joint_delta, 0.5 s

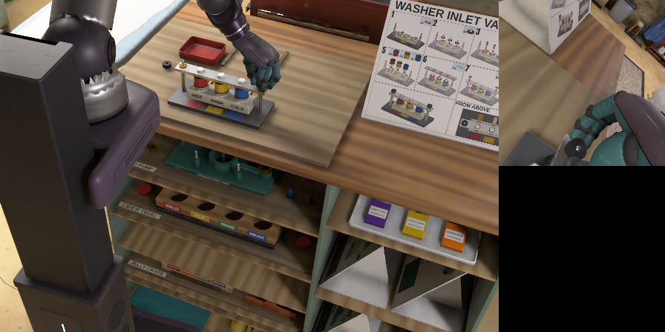R joints -14 56 -33 104 -23 26 110, 485 -200 999, 0 0 -100, -7 -100 0, 15, tips 15 30 124, 24 60 125, 6 59 125, -10 43 56, -22 42 51. Torso joints 882. Base. Camera -692 -507 1856, 70 20 -68, 29 -96 3

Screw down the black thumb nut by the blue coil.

R501501501498501503499507t500496500i500505500m500505500r500500500l500500500 B500500500
